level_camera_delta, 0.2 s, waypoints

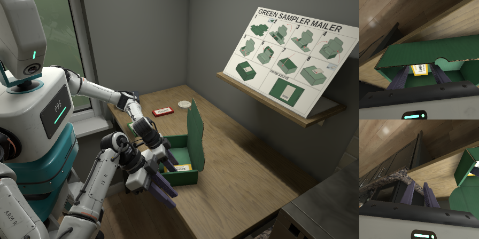R -11 631 486, 61 79 -9, 14 0 99, 30. L 2 752 732, 51 86 2, -14 7 99, 70. Base. Camera 775, 1 56 83, 100 -2 0

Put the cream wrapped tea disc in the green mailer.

R500500500499500499500 L493464500500500500500
